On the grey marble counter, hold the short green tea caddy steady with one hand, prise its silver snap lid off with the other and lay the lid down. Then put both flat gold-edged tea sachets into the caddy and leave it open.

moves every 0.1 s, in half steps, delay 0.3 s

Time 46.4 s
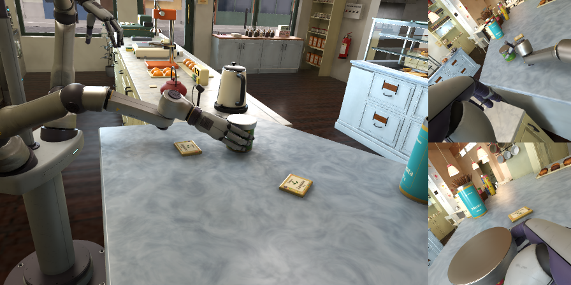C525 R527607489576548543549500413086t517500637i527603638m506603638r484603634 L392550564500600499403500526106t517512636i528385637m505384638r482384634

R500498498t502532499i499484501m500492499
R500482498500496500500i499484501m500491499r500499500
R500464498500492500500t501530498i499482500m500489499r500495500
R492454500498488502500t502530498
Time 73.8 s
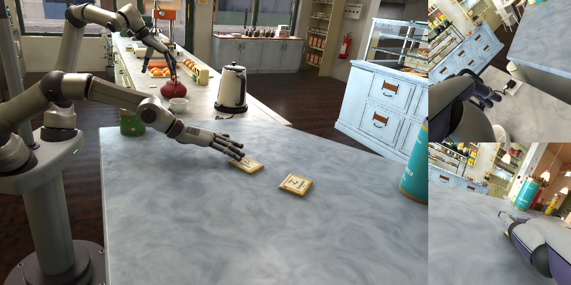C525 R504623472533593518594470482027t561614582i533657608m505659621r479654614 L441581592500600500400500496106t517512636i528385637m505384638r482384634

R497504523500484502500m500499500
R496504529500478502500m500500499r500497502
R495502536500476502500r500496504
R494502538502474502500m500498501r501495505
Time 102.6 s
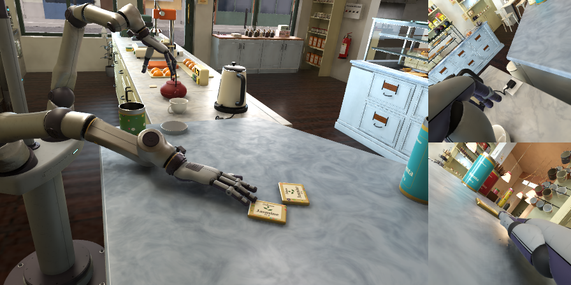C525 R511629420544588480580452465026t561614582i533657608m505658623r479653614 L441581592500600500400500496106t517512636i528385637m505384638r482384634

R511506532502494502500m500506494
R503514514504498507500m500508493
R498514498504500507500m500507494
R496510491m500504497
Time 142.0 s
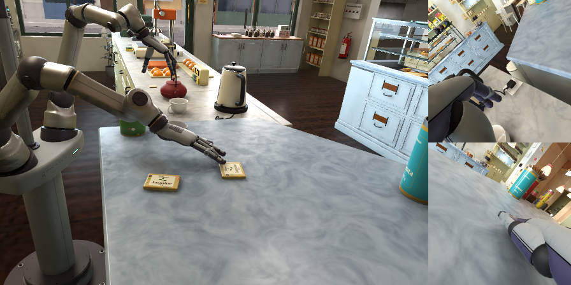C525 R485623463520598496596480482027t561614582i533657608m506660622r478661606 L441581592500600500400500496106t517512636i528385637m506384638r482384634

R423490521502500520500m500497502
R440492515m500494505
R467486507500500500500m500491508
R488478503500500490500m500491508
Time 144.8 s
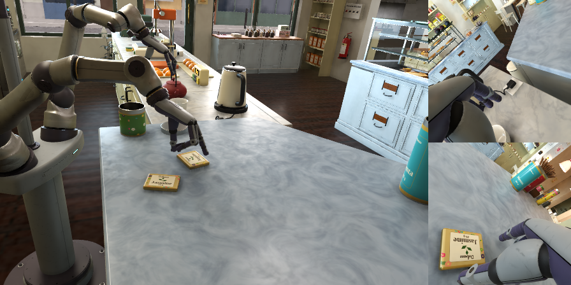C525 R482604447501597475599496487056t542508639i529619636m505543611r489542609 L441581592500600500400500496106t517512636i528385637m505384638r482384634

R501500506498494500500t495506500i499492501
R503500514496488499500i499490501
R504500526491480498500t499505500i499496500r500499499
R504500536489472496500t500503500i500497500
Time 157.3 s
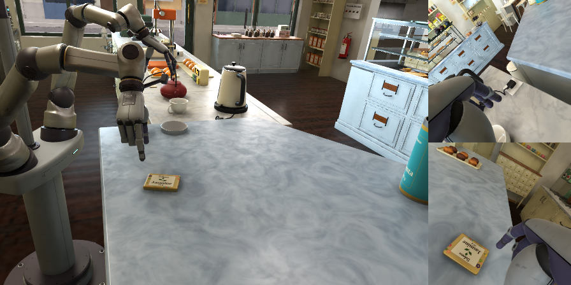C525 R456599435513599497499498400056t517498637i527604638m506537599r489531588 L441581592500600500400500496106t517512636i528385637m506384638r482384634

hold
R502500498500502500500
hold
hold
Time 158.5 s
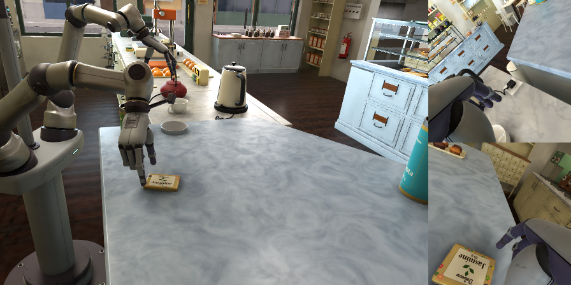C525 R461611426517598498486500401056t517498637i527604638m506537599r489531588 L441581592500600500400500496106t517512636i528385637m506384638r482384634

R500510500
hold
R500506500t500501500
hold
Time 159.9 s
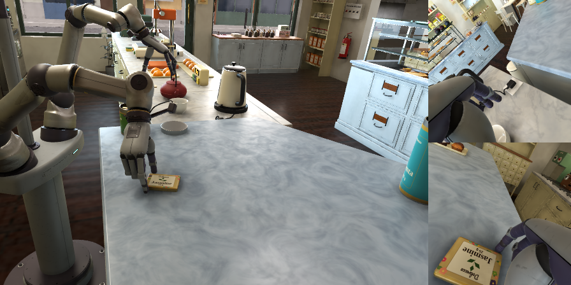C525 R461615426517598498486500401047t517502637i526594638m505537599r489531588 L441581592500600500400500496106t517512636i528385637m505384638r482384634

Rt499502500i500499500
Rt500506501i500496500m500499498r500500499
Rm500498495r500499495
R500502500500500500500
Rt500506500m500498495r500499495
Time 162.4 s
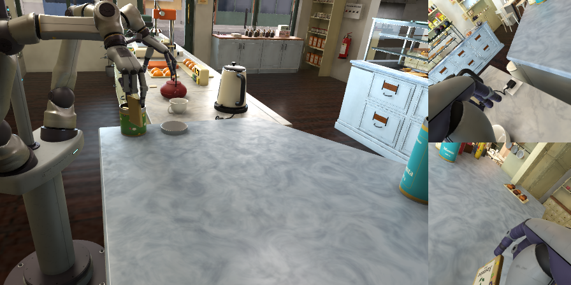C525 R442573477502600495565495424035t517508637i526587638m505533588r489529578 L441581592500600500400500496106t517512636i528385637m505384638r482384634

R468490597499470504500
R470498590500474502500
R478500570502480502500
R485500544502486500500
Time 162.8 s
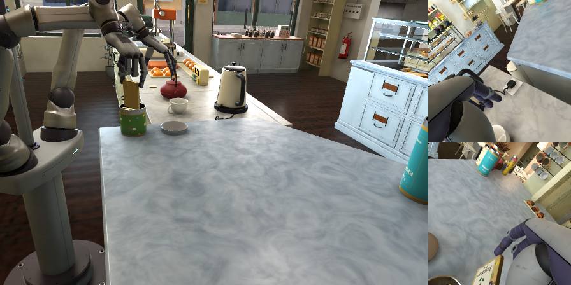C525 R436568495499600492580496441035t517508637i526587638m506533588r489529578 L441581592500600500400500496106t517512636i528385637m505384638r482384634

R494502520
R499500506
R502500500502500502500
R500500500
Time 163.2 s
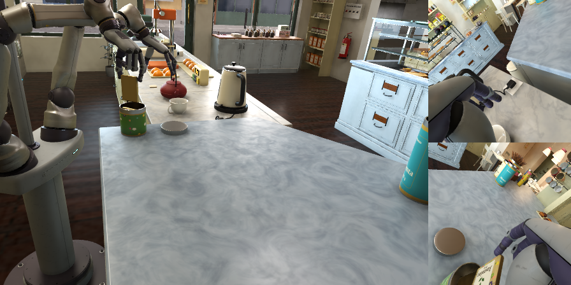C525 R432568509500600492588496452035t517508637i526587638m506533588r489529578 L441581592500600500400500496106t517512636i528385637m506384638r482384634

hold
hold
R502504502
R507510503502498500500
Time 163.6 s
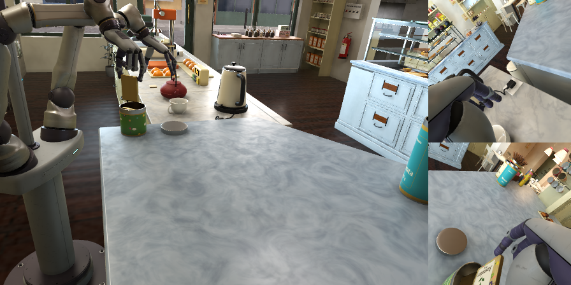C525 R432568509499600493588498452034t517508637i526587638m506533588r489529578 L441581592500600500400500496106t517512636i528385637m505384638r482384634

R509522504504498499500
R509532504506498499500
R505542503
R502548500500500502500
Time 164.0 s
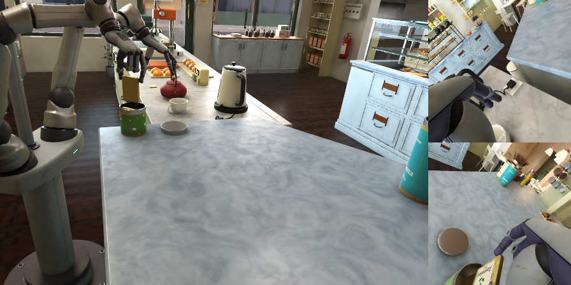C525 R433570509499600494588498453034t517508637i526587638m506533588r489529578 L441581592500600500400500496106t517512636i528385637m506384638r482384634

R500554500
R500556502498500500500
R500548502t500505500
R500538500498500500500t500505500i500497500
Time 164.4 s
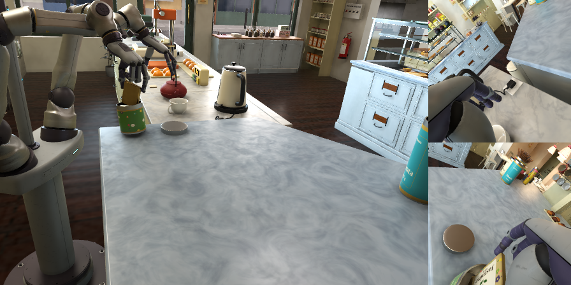C525 R434579510499600496588499453036t517507637i526588638m506533588r489529578 L441581592500600500400500496106t517512636i528385637m506384638r482384634

R500524498t499504500i500497500
R500514500t499504500i500497501m500503510r500502510
Rt500504500i500497501
Rt500505500i500497500
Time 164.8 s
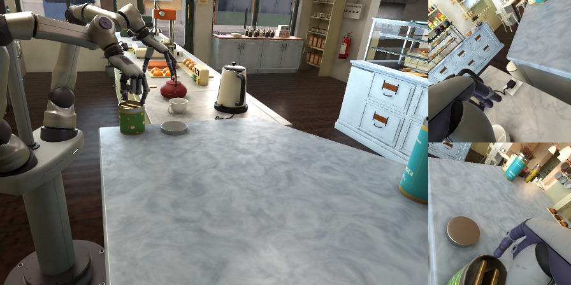C525 R434590510498600495588499453026t517514637i525582637m505533588r489529578 L441581592500600500400500496106t517512636i528385637m506384638r482384634

Rt500505500i499495500
Rt500505500i500499500
Rt500504500
R502502500t500504500i500501500
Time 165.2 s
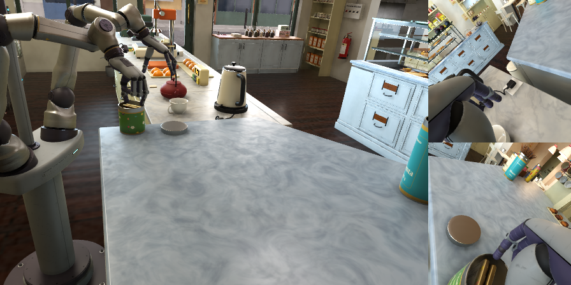C525 R434590510499600495588499453022t517519637i525579638m506536598r489531588 L441581592500600500400500496106t517512636i528385637m505384638r482384634

Rt500504500
Rt500504500
Rt500504500
Rt500504500
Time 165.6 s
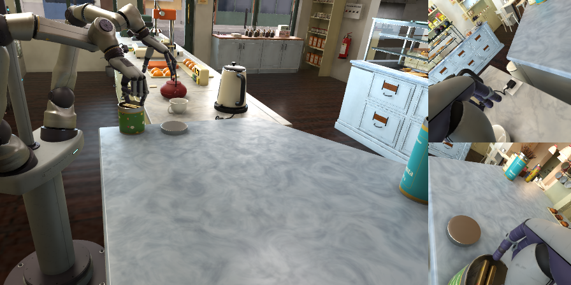C525 R434590510499600495588499453017t517523637i525578638m505536598r489531588 L441581592500600500400500496106t517512636i528385637m506384638r482384634

Rt500504500
Rt500504500
Rt499504500
Rt499504500
Rt500504500
Rt500504500
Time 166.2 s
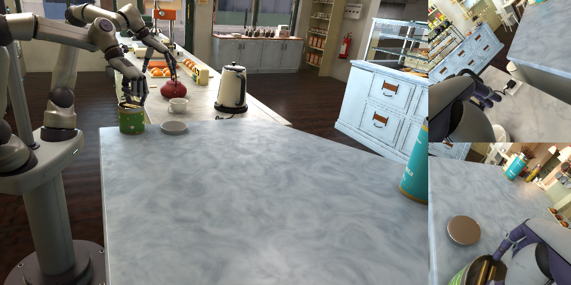C525 R434590510499600495588499453010t517530637i525578638m506536598r489531588 L441581592500600500400500496106t517512636i528385637m505384638r482384634

Rt500504500
Rt500504500
Rt500504500
Rt500504500
Rt500505500
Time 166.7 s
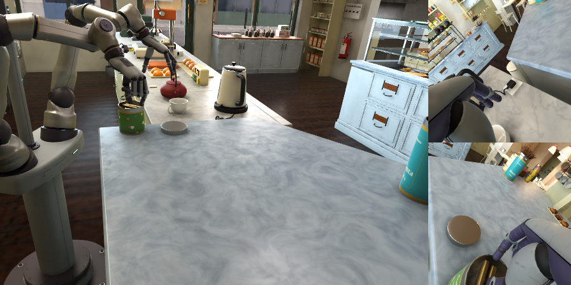C525 R434590510499600495588499453004t517536637i525578638m506536598r489531588 L441581592500600500400500496106t517512636i528385637m505384638r482384634

Rt500505500
Rt499506499
Rt499507499
hold
Rt499506499
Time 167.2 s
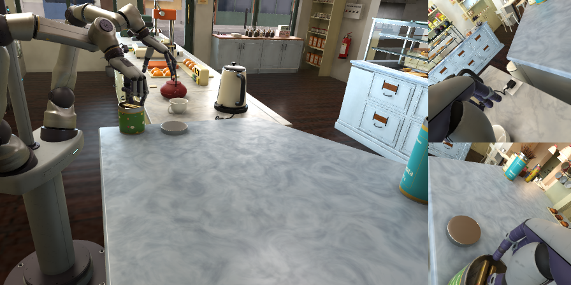C525 R434590510499600495588499453001t518540638i525578638m506537599r489531588 L441581592500600500400500496106t517512636i528385637m506384638r482384634

Rt499502499i500498500
Rt499504498i500496499m500498496r500499497
Rt499504498i500496499m500498495r500498495
Rm500498495
Rm500498495r500499495
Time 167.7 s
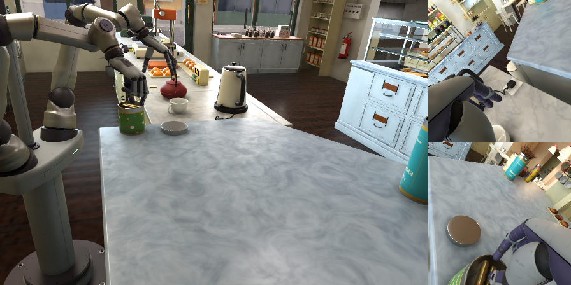C525 R434590510499600495588499453000t518543637i525577638m506537599r489531588 L441581592500600500400500496106t517512636i528385637m505384638r482384634

Rm500498495r500499496
Rm500498495r500500496
Rm500498495
Rm500498495
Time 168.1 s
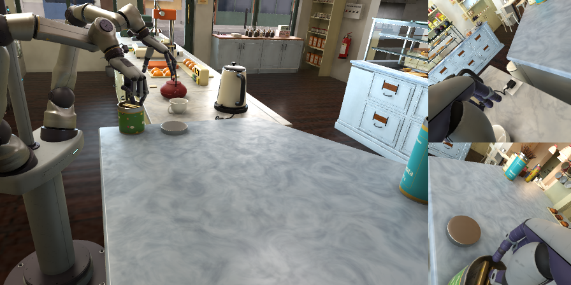C525 R434590510499600495588499453000t519545636i525574637m505536596r489529582 L441581592500600500400500496106t517512636i528385637m506384638r482384634

Rm500498495r500500499
Rm500498495
Rm500498495
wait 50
R500488500t498498501i500501501m500499498r500500501
R500472498t498480503i501513502m500500501r500500504
R499458496t498462503i502526502m500501505r500501508
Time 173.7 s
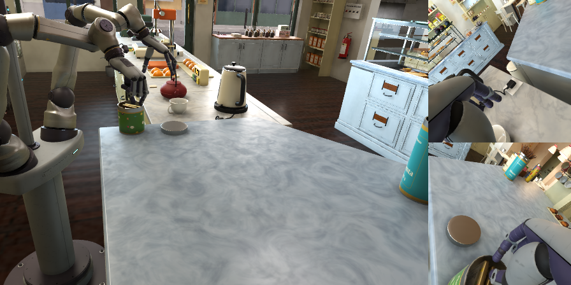C525 R434590510499600495588499453000t518546636i525574637m505534591r489529579 L441581592500600500400500496106t517512636i528385637m506384638r482384634

R498454492502500500500t499457500i503529500m500501506r500502508
R496462480510498498500t500467498m500502506r500502506
R496478470518496496500
R494494464526492496500r500500501
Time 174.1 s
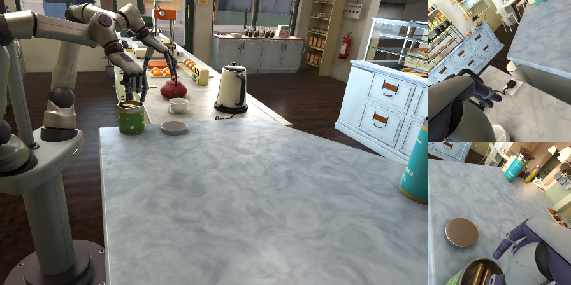C525 R434585510499600495588499453015t517529639i526586639m506534593r489529582 L441581592500600500400500496106t517512636i528385637m505384638r482384634

R492504465532490495500
R490508465535490492500
R491512469537492490500
R489516468539492490500
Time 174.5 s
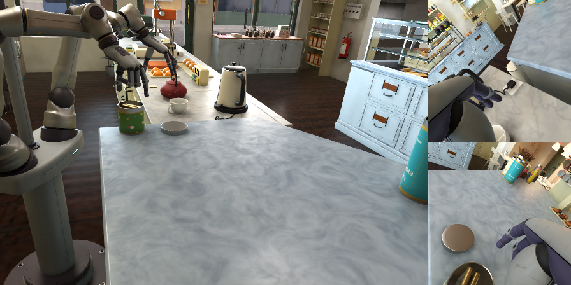C525 R433580504501599510590503458058t517496637i528606638m506536598r489531588 L441581592500600500400500496106t517512636i528385637m505384638r482384634

R487520470537492490500
R488524472536494488500
R486528474536496486500
R485530477534498486500
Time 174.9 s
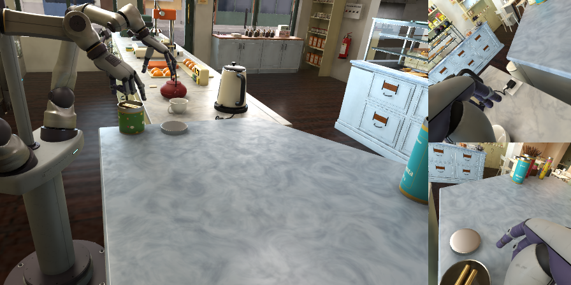C525 R431582499506594534593507464058t517496637i528606638m506536598r489531588 L441581592500600500400500496106t517512636i528385637m505384638r482384634

R483530479534500486500
R484530483532502487500
R485530487528504488500
R484530491526504488500
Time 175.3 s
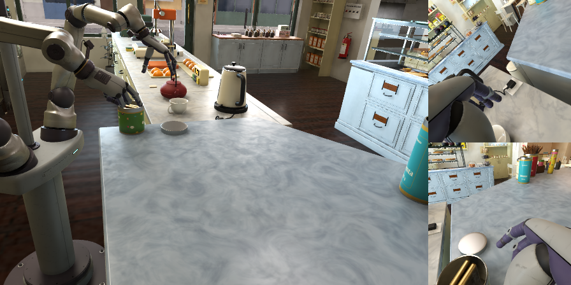C525 R429588494513581558595506470058t517496637i528606638m505536598r489531588 L441581592500600500400500496106t517512636i528385637m505384638r482384634

R484528491524504489500
R486526493522504489500
R487522497518504490500
R489520498516506490500
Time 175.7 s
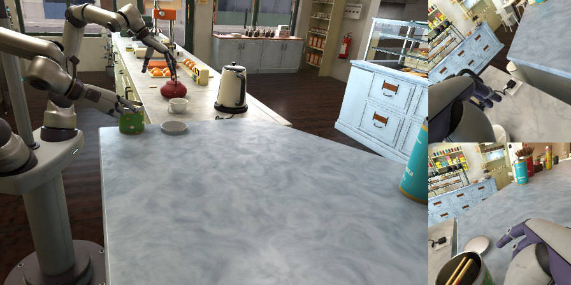C525 R425594492522565573595504468058t517496637i528606638m505536598r489531588 L441581592500600500400500496106t517512636i528385637m506384638r482384634

R493514497512504491500
R498506498507502496500
hold
R500500500500500500500
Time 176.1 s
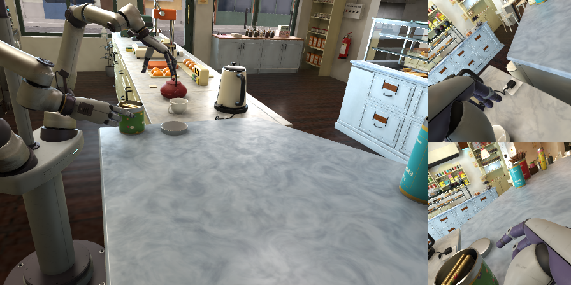C525 R423599491531550581593500464058t517496637i528606638m505536598r489531588 L441581592500600500400500496106t517512636i528385637m506384638r482384634

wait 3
Rt500499500i500502500m500503505r500500501
Rt500497500i500505500m500511515r500506511
Rt500494499m500537533r498527536
Rt500493499i500504500m500568535r496559545
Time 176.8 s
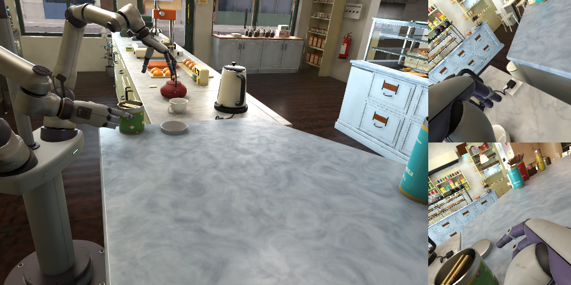C525 R423599491532549581593500464058t517496637i528606638m505536598r489531588 L441581592500600500400500496106t517512636i528385637m505384638r482384634

Ri500505499m500558523r494570532
Rm500535507r496552512
Rm500520499r498526500
Rr499514498
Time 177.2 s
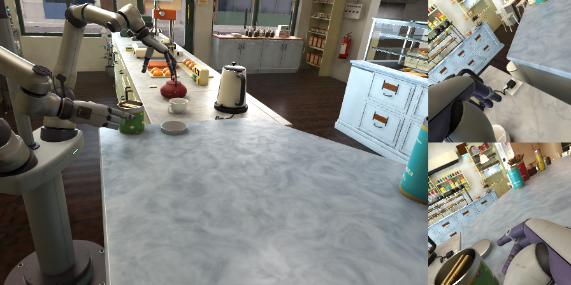C525 R423599491532549581593500464084t517490636i528611638m506571632r488555623 L441581592500600500400500496106t517512636i528385637m505384638r482384634

R500502502r499510499
R502506510
R506512519
R511520532
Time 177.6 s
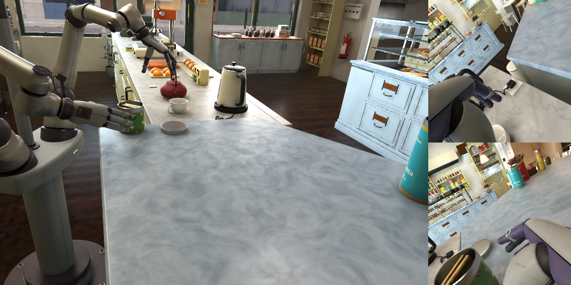C525 R423599491532549581593500464105t517488636i528615637m505613638r483609635 L441581592500600500400500496106t517512636i528385637m506384638r482384634

R516526546
R519524551
R519520551
R516512546
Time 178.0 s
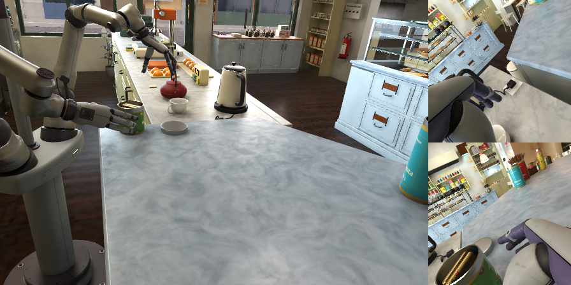C525 R424601495532549581593500464105t517488636i528615637m505616638r482616634 L441581592500600500400500496106t517512636i528385637m505384638r482384634

R512508538
R510504527
R508502519
R504500507
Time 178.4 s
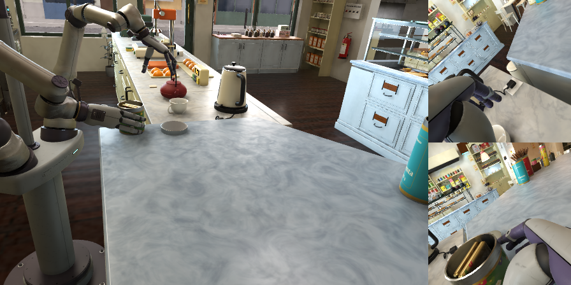C525 R428606507532549581593500464105t517488636i528615637m506616638r482616634 L441581592500600500400500496106t517512636i528385637m506384638r482384634

R500500502
hold
hold
Rt500507501i500497501m500497500r500497500
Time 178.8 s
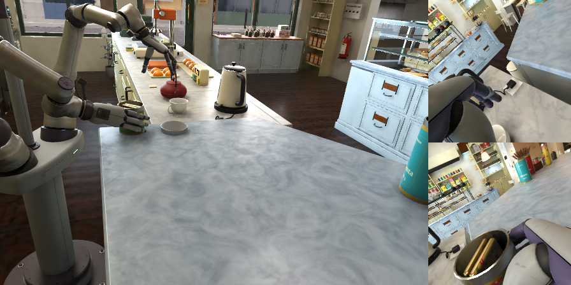C525 R430606510532549581593500464105t517488636i528615637m505616638r482616634 L441581592500600500400500496106t517512636i528385637m505384638r482384634

Rt500512501i499492501m500491500r501492500
Rt500515501i499489501m500488500r501489500
Rt500512500i499493500m500488500r501489500
Rt500505500i500505500m500488500r501489500
Rt499500500m500495500r500496500
Rt500508500i500496500m500499500r500497500
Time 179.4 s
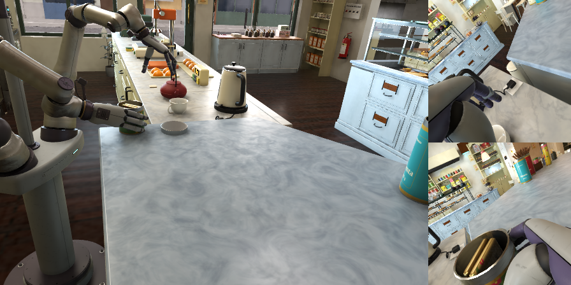C525 R430606510532549581593500464092t517499637i528608639m505608638r483609634 L441581592500600500400500496106t517512636i528385637m505384638r482384634

Rt501522500i499485501m500498500
Rt502533498i498479501m500494500
Rt501534497i499483501m500490500r500495500
R500496500m500489499r500494500
